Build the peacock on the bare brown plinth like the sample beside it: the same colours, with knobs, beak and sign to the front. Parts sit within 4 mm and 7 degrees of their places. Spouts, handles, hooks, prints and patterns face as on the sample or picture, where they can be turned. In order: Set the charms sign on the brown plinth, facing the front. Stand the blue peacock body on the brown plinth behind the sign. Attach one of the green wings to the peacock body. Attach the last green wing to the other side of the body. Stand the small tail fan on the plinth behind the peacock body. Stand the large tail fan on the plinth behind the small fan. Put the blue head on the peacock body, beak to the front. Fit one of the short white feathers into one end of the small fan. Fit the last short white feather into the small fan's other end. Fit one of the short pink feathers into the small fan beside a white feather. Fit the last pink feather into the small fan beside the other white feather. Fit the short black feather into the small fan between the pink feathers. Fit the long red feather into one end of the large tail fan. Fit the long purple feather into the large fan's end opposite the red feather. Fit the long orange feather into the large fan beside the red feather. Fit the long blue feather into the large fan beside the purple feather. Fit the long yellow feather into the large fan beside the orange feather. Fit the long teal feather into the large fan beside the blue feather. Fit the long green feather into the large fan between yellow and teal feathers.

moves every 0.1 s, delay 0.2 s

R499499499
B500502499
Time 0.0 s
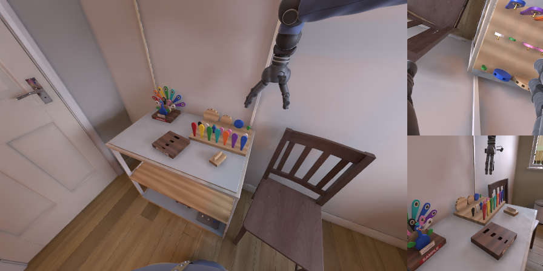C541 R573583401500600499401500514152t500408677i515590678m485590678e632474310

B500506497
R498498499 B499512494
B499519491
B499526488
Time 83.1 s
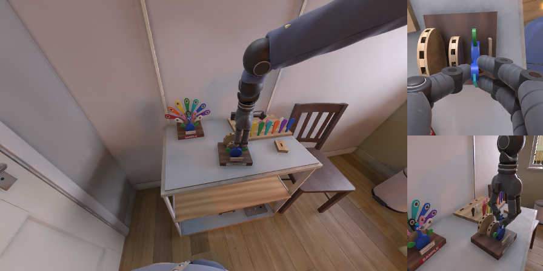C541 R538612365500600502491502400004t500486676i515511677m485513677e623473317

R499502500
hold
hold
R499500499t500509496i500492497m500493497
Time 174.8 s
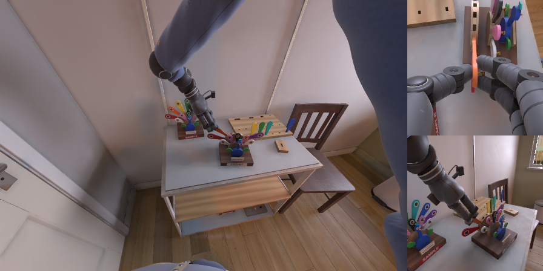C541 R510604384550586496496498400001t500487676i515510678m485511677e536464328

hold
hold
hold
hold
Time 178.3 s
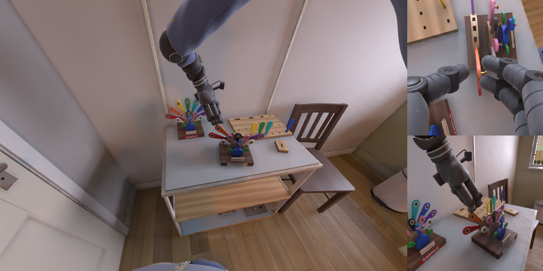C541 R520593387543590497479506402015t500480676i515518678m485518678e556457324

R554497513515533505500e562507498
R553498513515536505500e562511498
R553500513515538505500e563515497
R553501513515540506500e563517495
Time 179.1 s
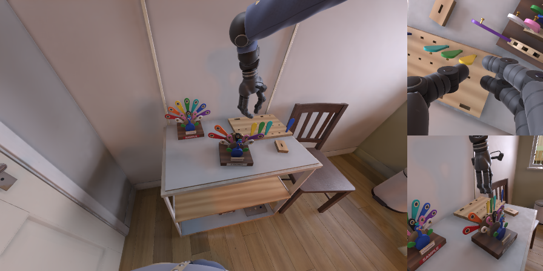C541 R564593399526597499406525476016t500480676i515519678m485518678e608466320

R551502511510542507500e550526488
R551503511508542507500e547527488
R552504512507541507500e544527488
R553505512506540507500e540527489
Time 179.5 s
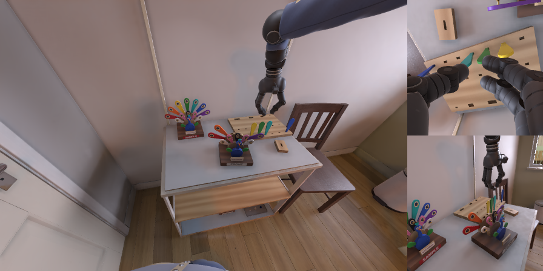C541 R585594405516599501408514538016t500480676i515519678m485518678e629476314

R552506512505538506500e535527490
R550507511504534506500e530527492
R546509510503529505500e525525494
R540510509502524504500e520522497
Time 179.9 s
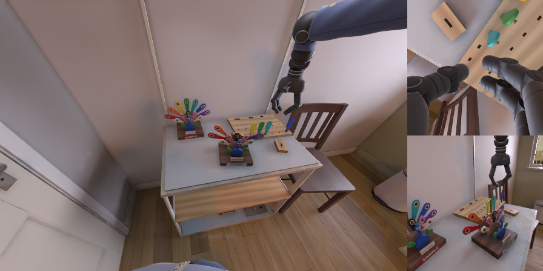C541 R607598411506600502443502582016t500480676i515519678m485518678e644486309

R533511508501519503500e515520500
R524512506501514502500e511518501
R516513504501510501500e508516502
R508511502501506501500e506513502
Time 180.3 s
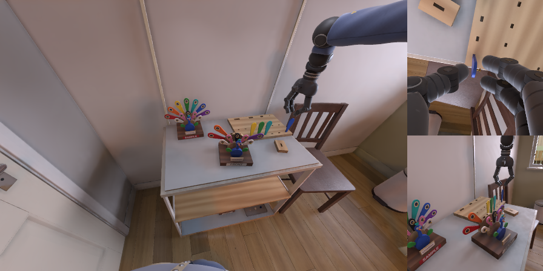C541 R622602414501600502470498595016t500480676i515519678m485518678e650492308

R503508500500504501500
R500504499
hold
hold
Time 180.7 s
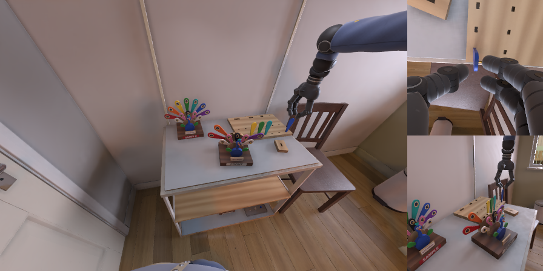C541 R627607416499600502481498598016t500480676i515519678m485518678e652497308

hold
hold
R499498500
R498497500
hold
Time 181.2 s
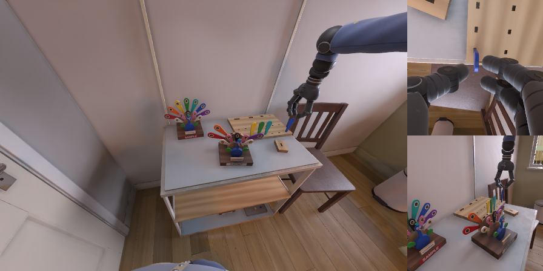C541 R627608416499600502481497598016t500480676i515519678m485518678e652497308

hold
hold
R499505500
R499513500501500500500
R499518500
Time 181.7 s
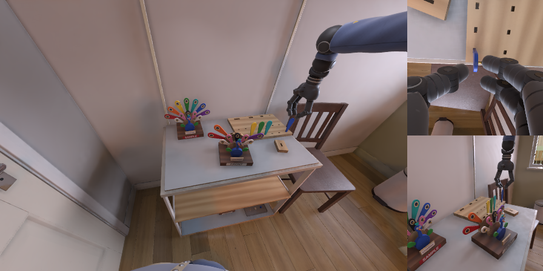C541 R626607416499600502481497598016t500480676i515519678m485518678e652497309

R499518499
R498514499
R498509499t500504500i500495500m500496500
R499504500t500505500i500494500
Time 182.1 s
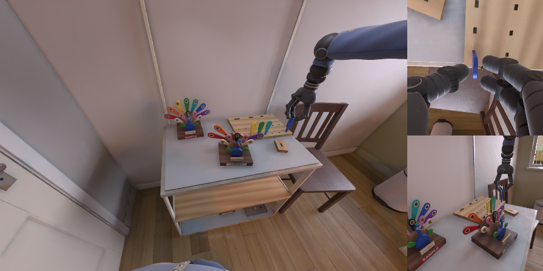C541 R626615416499600503481497598016t500480676i515519678m485518678e654501309

R499501499i500494500m500496500
R499499499t500505500i500494499m500496500
Rt500505500i500494499m500496500
Rt500502500i500495500m500495500
